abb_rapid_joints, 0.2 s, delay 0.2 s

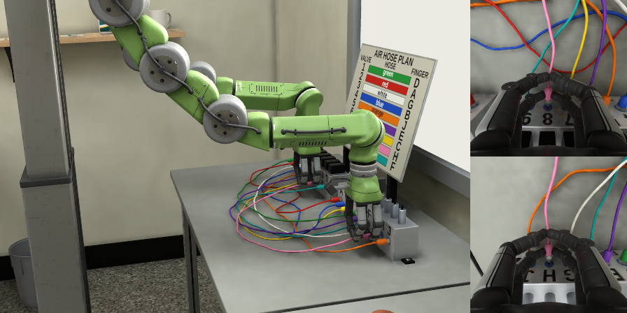R joints 13 30 4 56 145 109 43, 587 -312 847, 1 0 -100, 1 100 0, 0, tips 18 -7 144, 18 4 143, -18 11 146, -18 -12 145. L joints -12 24 25 36 148 102 70, 591 89 847, 0 0 -100, 1 100 0, 0, tips 19 7 144, 18 -5 144, -18 -12 145, -18 11 145. Torso joints 814. Base. Camera 26 -1530 1429, 20 94 -28, 97 -22 -4
T_ROB_R: MoveAbsJ [12.8,30.2,4.1,55.6,145.3,108.5,43.1], vmax, fine, tool0;
T_ROB_R: g_MoveTo 0.0;
T_ROB_R: Set_thumb [18.4,-7.3,144.2];
T_ROB_R: Set_index [18.4,3.7,143.4];
T_ROB_R: Set_middle [-18.4,11.1,145.5];
T_ROB_R: Set_ring [-18.4,-11.5,145.5];
T_ROB_L: MoveAbsJ [-12.0,23.9,24.8,36.2,148.2,102.2,69.6], vmax, fine, tool0;
T_ROB_L: g_MoveTo 0.0;
T_ROB_L: Set_thumb [18.6,7.4,144.4];
T_ROB_L: Set_index [18.4,-5.2,143.6];
T_ROB_L: Set_middle [-18.4,-11.6,145.3];
T_ROB_L: Set_ring [-18.4,11.0,145.3];
Set_torso [814.4];
Set_base [0.0,0.0,0.0];

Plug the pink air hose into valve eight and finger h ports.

T_ROB_R: MoveAbsJ [12.5,33.0,2.9,52.7,146.3,106.5,44.2], vmax, fine, tool0;
T_ROB_R: Set_thumb [18.2,9.5,134.9];
T_ROB_R: Set_index [18.4,-19.0,129.5];
T_ROB_R: Set_middle [-18.4,-18.5,129.3];
T_ROB_R: Set_ring [-18.4,17.7,129.3];
T_ROB_L: MoveAbsJ [-11.9,27.3,22.3,34.0,148.9,100.5,70.2], vmax, fine, tool0;
T_ROB_L: Set_thumb [18.4,-9.0,135.2];
T_ROB_L: Set_index [18.4,19.0,129.1];
T_ROB_L: Set_middle [-18.4,17.8,129.3];
T_ROB_L: Set_ring [-18.4,-18.1,129.2];
Set_base [-0.1,0.0,0.0];
